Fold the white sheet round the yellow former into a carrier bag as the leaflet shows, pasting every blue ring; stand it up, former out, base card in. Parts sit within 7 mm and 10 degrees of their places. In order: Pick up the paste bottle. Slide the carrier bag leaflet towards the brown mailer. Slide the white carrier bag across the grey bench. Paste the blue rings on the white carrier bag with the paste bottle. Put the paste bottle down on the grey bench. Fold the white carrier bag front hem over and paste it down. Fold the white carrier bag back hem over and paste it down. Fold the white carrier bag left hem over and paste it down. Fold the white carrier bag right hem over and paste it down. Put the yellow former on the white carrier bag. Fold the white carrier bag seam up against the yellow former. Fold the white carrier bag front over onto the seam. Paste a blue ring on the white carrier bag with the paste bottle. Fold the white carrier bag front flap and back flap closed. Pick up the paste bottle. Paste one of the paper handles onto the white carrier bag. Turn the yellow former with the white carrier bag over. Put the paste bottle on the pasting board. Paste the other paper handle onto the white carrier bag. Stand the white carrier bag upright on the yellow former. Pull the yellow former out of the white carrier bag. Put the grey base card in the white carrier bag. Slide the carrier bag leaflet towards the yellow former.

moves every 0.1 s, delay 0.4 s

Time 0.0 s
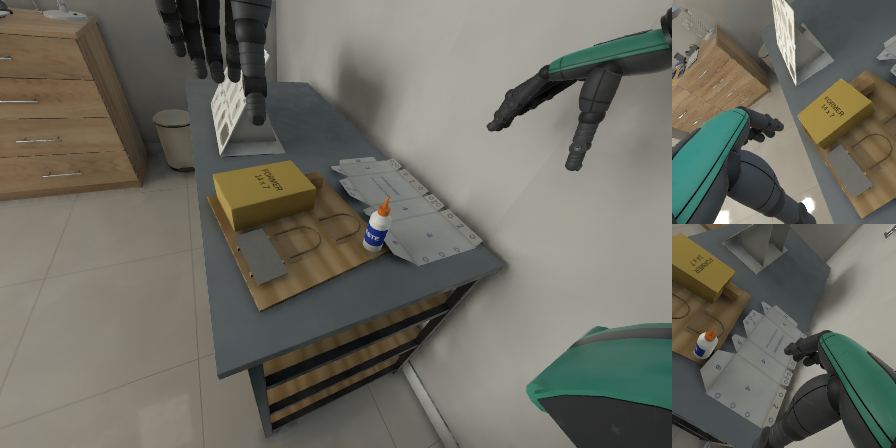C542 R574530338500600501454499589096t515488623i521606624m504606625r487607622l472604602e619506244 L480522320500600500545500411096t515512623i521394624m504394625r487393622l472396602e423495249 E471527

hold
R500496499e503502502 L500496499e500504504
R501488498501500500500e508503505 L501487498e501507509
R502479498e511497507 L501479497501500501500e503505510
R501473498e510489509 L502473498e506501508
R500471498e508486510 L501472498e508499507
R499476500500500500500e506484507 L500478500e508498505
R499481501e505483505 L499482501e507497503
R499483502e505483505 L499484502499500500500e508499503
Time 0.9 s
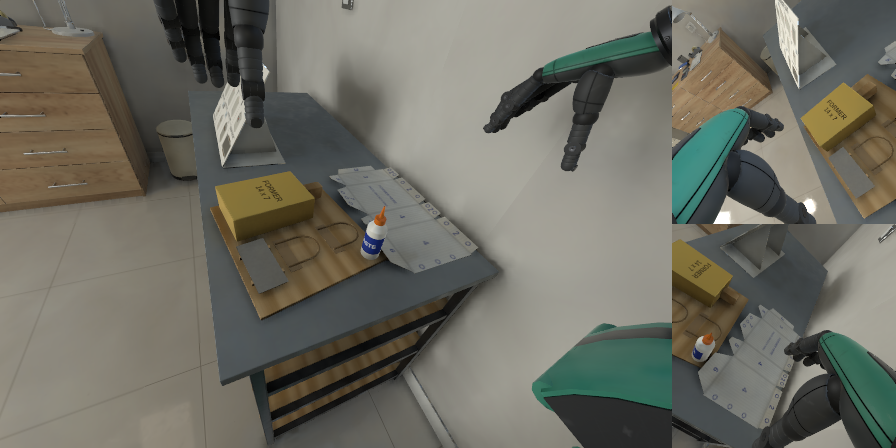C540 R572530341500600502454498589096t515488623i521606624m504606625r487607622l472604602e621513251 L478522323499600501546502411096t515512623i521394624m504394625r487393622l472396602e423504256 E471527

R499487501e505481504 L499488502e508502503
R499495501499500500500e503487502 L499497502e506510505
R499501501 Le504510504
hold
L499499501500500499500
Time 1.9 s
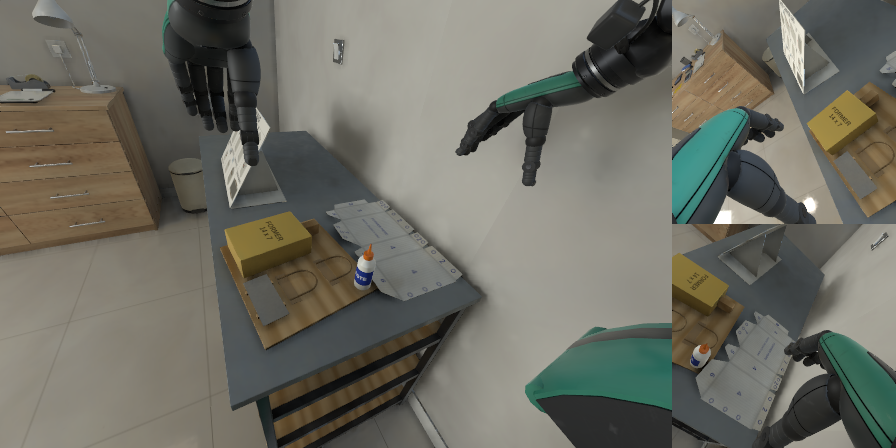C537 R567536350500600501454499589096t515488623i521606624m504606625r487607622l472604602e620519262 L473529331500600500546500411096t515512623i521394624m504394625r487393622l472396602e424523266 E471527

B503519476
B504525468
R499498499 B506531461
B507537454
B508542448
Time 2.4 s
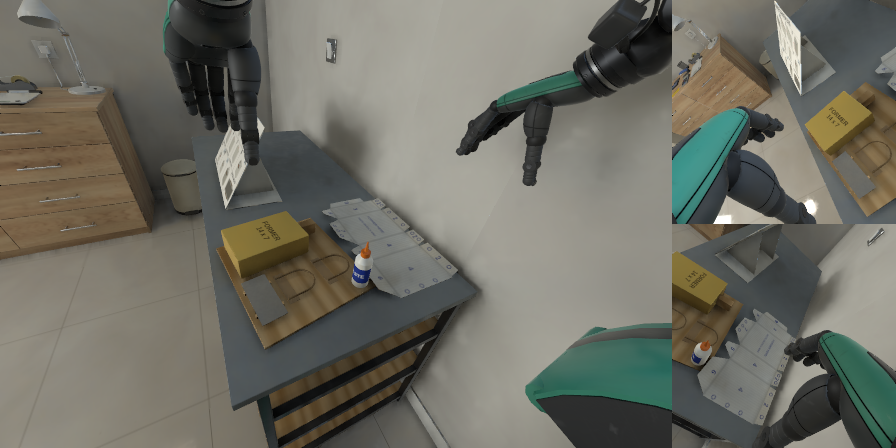C537 R567536350500600501454499589096t515488623i521606624m504606625r487607622l472604602e620519262 L473528331500600500546500411096t515512623i521394624m504394625r487393622l472396602e424523266 E471527

B508546442
B510550436
B511554431
B512558427
B512561424
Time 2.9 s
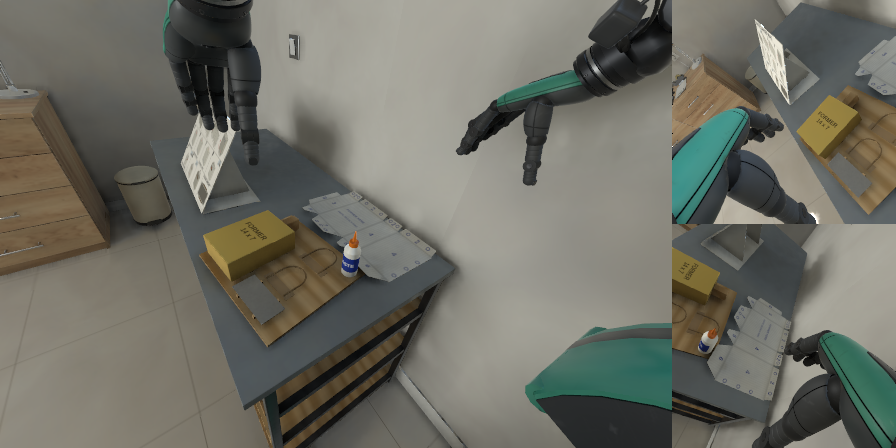C536 R567536350500600501454499589096t515488623i521606624m504606625r487607622l472604602e621519266 L473528331500600500546500411096t515512623i521394624m504394625r487393622l472396602e425523265 E471527

B513564420
B514565418
B515567416
B515568414
B515568414
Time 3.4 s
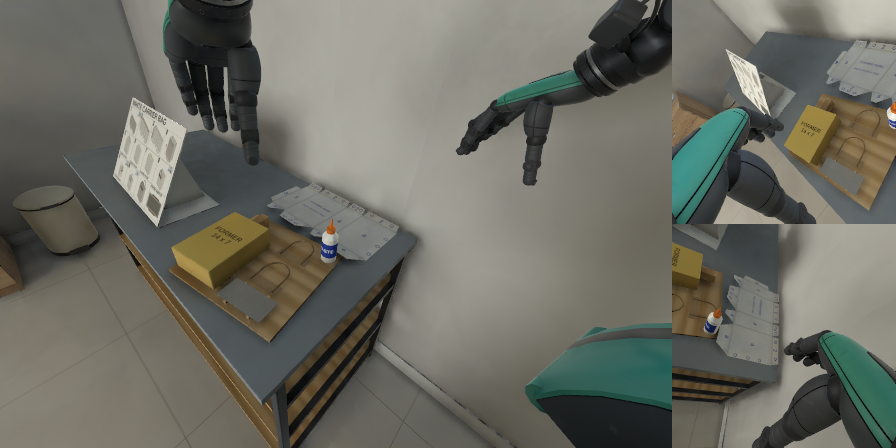C536 R567536350500600501454499589096t515488623i521606624m504606625r487607622l472604602e622520268 L473528331500600500546500411096t515512623i521394624m504394625r487393622l472396602e426523265 E471527

B514567415
B514567415
B514566416
B514564419
B513562422
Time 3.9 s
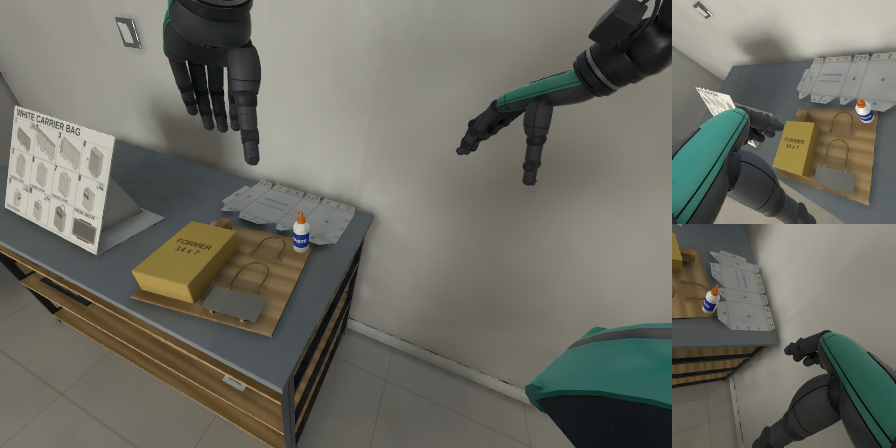C536 R567536350500600501454499589096t515488623i521606624m504606625r487607622l472604602e622519268 L473528331500600500546500411096t515512623i521394624m504394625r487393622l472396602e426523265 E471527

B512559426
B511556430
B510552434
B509548439
B508543446
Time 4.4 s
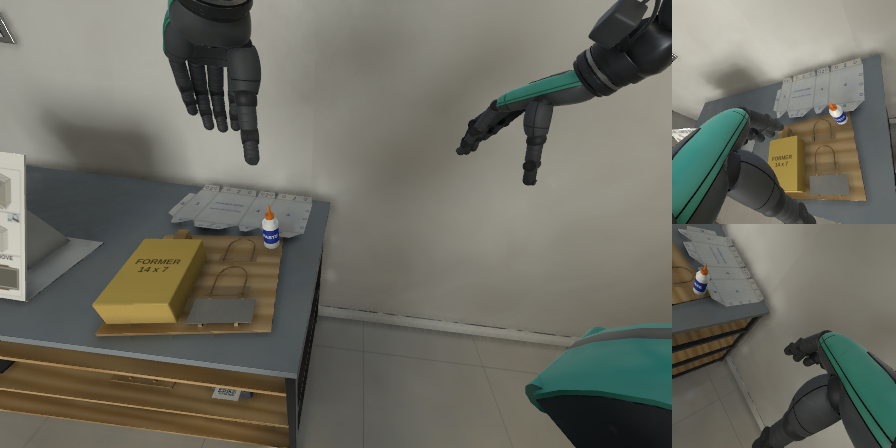C536 R567536350500600501454499589096t515488623i521606624m504606625r487607622l472604602e621519263 L473528331500600500546500411096t515512623i521394624m504394625r487393622l472396602e424523266 E471527

B507539452
B506533458
B505528465
B504522472
B503516480
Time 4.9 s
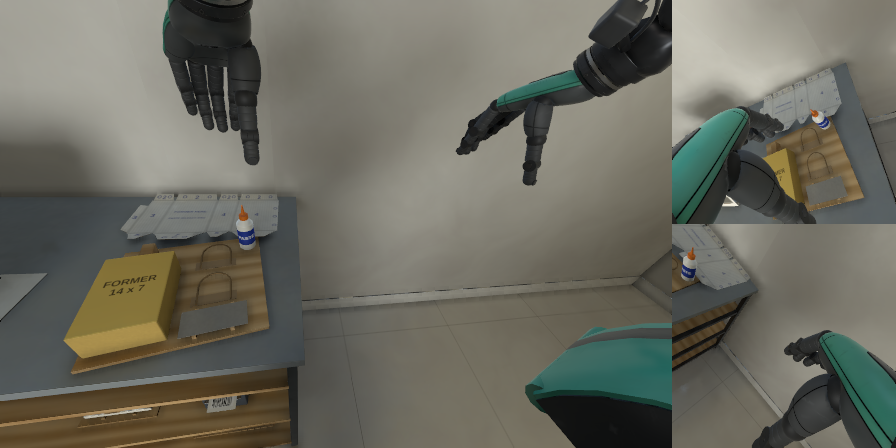C536 R567536350500600501454499589096t515488623i521606624m504606625r487607622l472604602e621519265 L473528331500600500546500411096t515512623i521394624m504394625r487393622l472396602e425523265 E471527

B501510487
hold
hold
hold
hold
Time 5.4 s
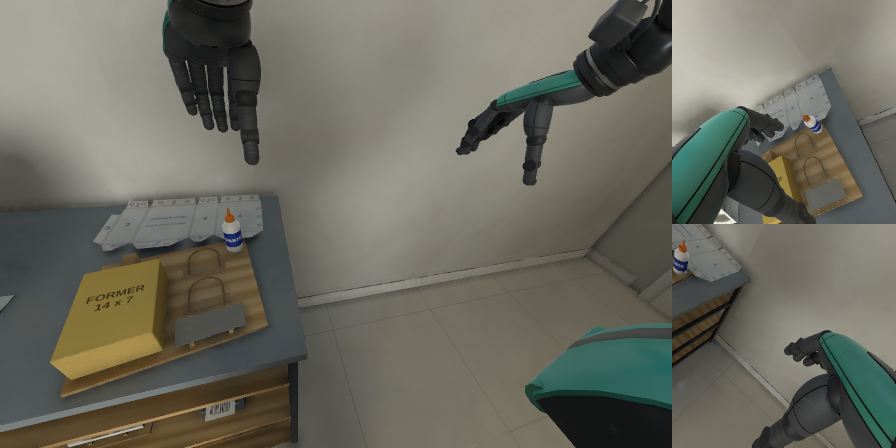C536 R567536350500600501454499589096t515488623i521606624m504606625r487607622l472604602e621519263 L473528331500600500546500411096t515512623i521394624m504394625r487393622l472396602e425523266 E471527

hold
hold
hold
hold
R479501511502494508500t500502501i500498501m500497500r500497500l500498501
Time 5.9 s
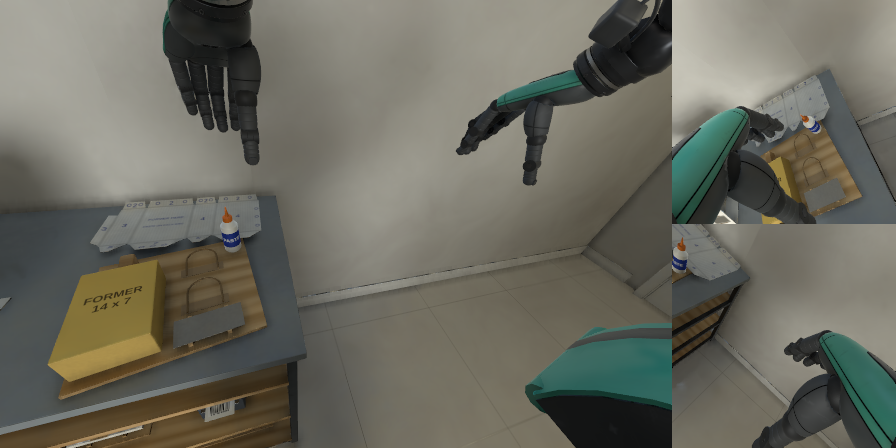C536 R567536350500600501454499589096t515488623i521606624m504606625r487607622l472604602e620519262 L473528331500600500546500411096t515512623i521394624m504394625r487393622l472396602e424523266 E471527

R456503521505488516500t500508501i500492501m500492500r500492500l500494503
R446504525506486520500t500511501i500489501m500488500r500488500l500492504
R446503523506487522500t500512500i500488500m500488500r500488500
R445501521506490523500t500505501i500499500m500499500r500495500l501496502
R445501520505492524500t500520501i500491501m500495500r500496500l501495502
R444502519504493526500t500502500i500499500m500499500l500499501
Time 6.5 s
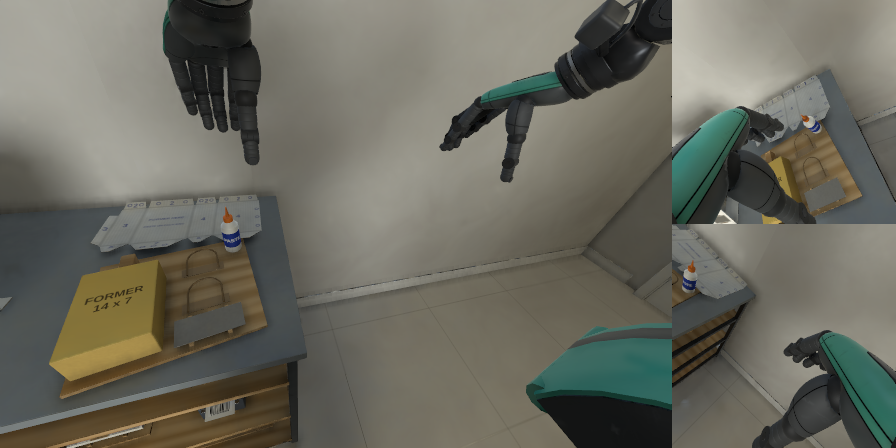C536 R552537357481598505443485581087t515496624i521597626m504598625r488598622l472599605e620524272 L473528331500600500546500411096t515512623i521394624m504394625r487393622l472396602e424523266 E471527

R444504519503495527500t501515499i500492500m500495500l500497501
R444506518502499528500t500493499i500502499m500498500
R444509518501501528500i500501499
R447512517499504528500
R449516517497507527500
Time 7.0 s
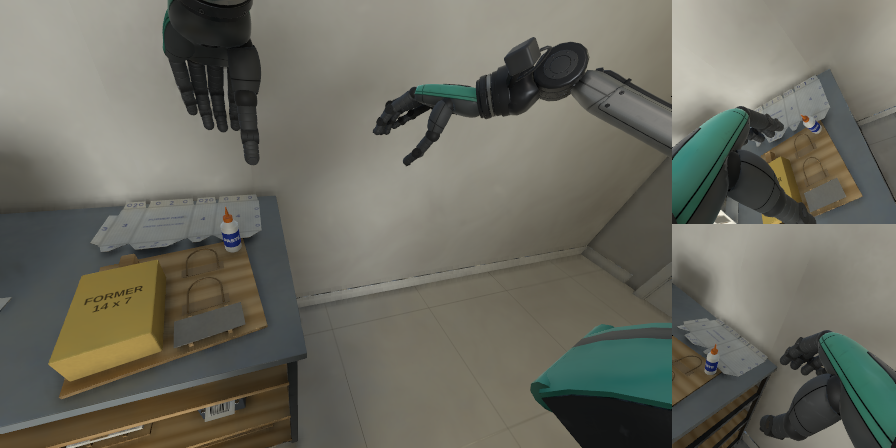C536 R521537368441580506445454570064t515510625i521588626m504591625r488590622l472593608e615533286 L473528331500600500546500411096t515512623i521394624m504394625r487393622l472396602e424523266 E471527

R452523516495510525500t500499500
R454530516493513523500
R458537514491516521500
R460542512489517519500
R463547508487518516500e455561502
